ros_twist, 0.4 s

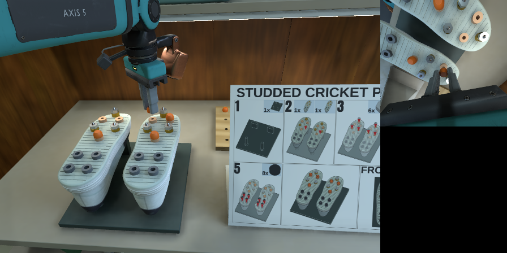R 469 -270 184, 0 0 -100, 89 46 0, 20. Base. Camera -83 -265 478, 82 -15 -55, -21 -98 -5

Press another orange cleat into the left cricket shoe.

twist: {linear: {x: -0.001, y: 0.000, z: -0.013}, angular: {x: 0.00, y: 0.00, z: 0.00}}
gripper: {position: 0.009}
cmd_vel: {linear: {x: 0.000, y: 0.000}, angular: {z: 0.000}}
